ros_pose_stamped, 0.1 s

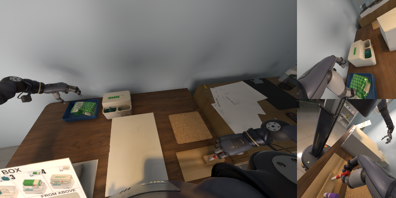R 174 -371 156, 0 0 -100, 2 100 0, 7, tips 15 36 124, 24 58 125, 6 58 126, -10 41 61, -22 40 55. L 621 375 219, 9 -15 -98, -47 86 -18, 76, tips 15 -1 124, 23 -92 126, 6 -92 125, -10 -40 66, -22 -39 59. Base. Head -11 49. Camera 127 -15 679, 65 -12 -75, -19 -98 0
right_pose: {position: {x: 0.1740, y: -0.3714, z: 0.1562}, orientation: {x: -0.009, y: -1.000, z: -0.001, w: 0.001}}
right_gripper: {position: 0.0072}
right_thumb: {thumb_x: 0.0155, thumb_y: 0.0357, thumb_z: 0.1244}
right_index: {index_x: 0.0239, index_y: 0.0579, index_z: 0.1253}
right_middle: {middle_x: 0.0062, middle_y: 0.0579, middle_z: 0.1257}
right_ring: {ring_x: -0.0100, ring_y: 0.0409, ring_z: 0.0610}
right_little: {little_x: -0.0217, little_y: 0.0401, little_z: 0.0552}
left_pose: {position: {x: 0.6206, y: 0.3752, z: 0.2187}, orientation: {x: -0.248, y: 0.965, z: -0.086, w: 0.024}}
left_gripper: {position: 0.0756}
left_thumb: {thumb_x: 0.0147, thumb_y: -0.0014, thumb_z: 0.1240}
left_index: {index_x: 0.0234, index_y: -0.0922, index_z: 0.1257}
left_middle: {middle_x: 0.0065, middle_y: -0.0919, middle_z: 0.1254}
left_ring: {ring_x: -0.0097, ring_y: -0.0402, ring_z: 0.0661}
left_little: {little_x: -0.0215, little_y: -0.0393, little_z: 0.0591}
base: {forward: 0.0000, left: 0.0000, turn_left: 0.000}
head: {pan: -0.188, tilt: 0.851}

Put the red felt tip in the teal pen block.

right_pose: {position: {x: 0.1886, y: -0.3622, z: 0.1885}, orientation: {x: -0.013, y: -1.000, z: 0.000, w: 0.001}}
right_gripper: {position: 0.0000}
right_thumb: {thumb_x: 0.0158, thumb_y: 0.0412, thumb_z: 0.1227}
right_index: {index_x: 0.0233, index_y: 0.0553, index_z: 0.1249}
right_middle: {middle_x: 0.0060, middle_y: 0.0553, middle_z: 0.1246}
right_ring: {ring_x: -0.0100, ring_y: 0.0419, ring_z: 0.0600}
right_little: {little_x: -0.0207, little_y: 0.0400, little_z: 0.0542}
left_pose: {position: {x: 0.6203, y: 0.3757, z: 0.2187}, orientation: {x: -0.248, y: 0.965, z: -0.086, w: 0.024}}
left_gripper: {position: 0.0760}
left_thumb: {thumb_x: 0.0148, thumb_y: -0.0016, thumb_z: 0.1240}
left_index: {index_x: 0.0234, index_y: -0.0927, index_z: 0.1257}
left_middle: {middle_x: 0.0065, middle_y: -0.0919, middle_z: 0.1253}
left_ring: {ring_x: -0.0096, ring_y: -0.0403, ring_z: 0.0656}
left_little: {little_x: -0.0214, little_y: -0.0393, little_z: 0.0591}
base: {forward: 0.0000, left: 0.0000, turn_left: 0.001}
